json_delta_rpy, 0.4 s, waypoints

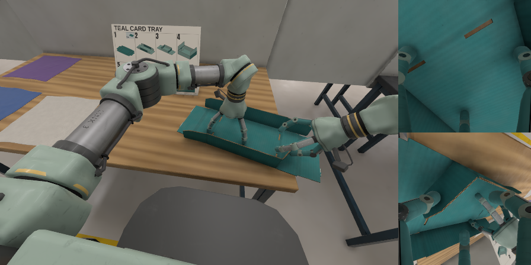R 451 -203 879, 16 62 -77, 19 74 64, 80, tips 0 -48 147, 42 24 147, -41 24 147. L 548 -28 814, 0 0 -100, 97 -25 0, 142, tips 0 82 146, 71 -41 146, -71 -41 146. Base. Head 10 48. Camera 100 12 1278, 65 12 -75, 18 -98 0

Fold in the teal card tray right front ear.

{"right": {"position": {"x": 18.3, "y": 38.9, "z": 0.0}, "rotation": {"roll": -0.1, "pitch": -0.1, "yaw": -0.9}, "grip": 0.57, "thumb": {"thumb_x": 0.0, "thumb_y": -1.1, "thumb_z": 0.0}, "index": {"index_x": 0.8, "index_y": 0.7, "index_z": 0.0}, "middle": {"middle_x": -0.8, "middle_y": 0.7, "middle_z": 0.0}}, "left": {"position": {"x": -0.7, "y": 1.9, "z": -11.7}, "rotation": {"roll": 0.0, "pitch": 0.0, "yaw": -0.4}, "grip": 0.94, "thumb": {"thumb_x": 0.0, "thumb_y": -2.0, "thumb_z": 1.8}, "index": {"index_x": -6.0, "index_y": 7.0, "index_z": 4.0}, "middle": {"middle_x": 6.0, "middle_y": 0.9, "middle_z": 3.0}}}
